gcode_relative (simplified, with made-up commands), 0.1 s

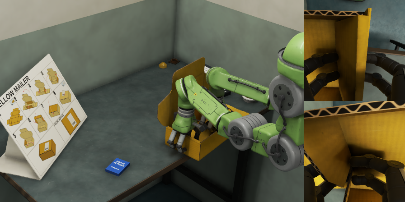R 551 -97 806, 11 -15 -98, -4 99 -15, 0, tips 18 -15 128, 18 1 122, -18 3 124, -18 -13 131. L 525 104 818, 0 0 -100, -10 100 0, 35, tips 19 17 131, 18 -33 132, -18 -33 132, -18 17 131. Base. Camera -430 1244 1876, 61 -62 -50, -70 -72 3

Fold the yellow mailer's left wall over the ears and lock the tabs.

T1 G91 G1 X0.0 Y0.0 Z0.0 A0.0 B0.0 C0.0 S0.0
T2 G91 G1 X0.0 Y0.7 Z0.2 A0.0 B0.0 C0.0 S34.4
T2 M100 (thumb) 0.0 2.4 -1.1
T2 M100 (index) 0.0 5.3 -1.8
T2 M100 (middle) 0.0 5.3 -1.9
T2 M100 (ring) 0.0 -3.1 -2.9
